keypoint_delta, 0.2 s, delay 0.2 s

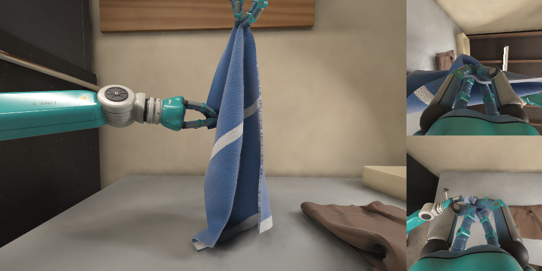R 83 -237 342, -17 73 66, 67 57 -47, 5, tips 0 -4 120, 13 0 122, 0 14 124, -4 0 127. L 20 -25 392, 94 9 32, -14 -75 64, 1, tips 0 10 124, 8 0 126, 0 -5 127, -8 0 124. Base. Head 0 3. Camera 1038, 0 5 100, 100 0 0

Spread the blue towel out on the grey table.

R508497509501497501495492506t500519486i470500477m500462470r542500463 L481465505495527505491522512t500472479i462500464m500543463r537500467 B500500500
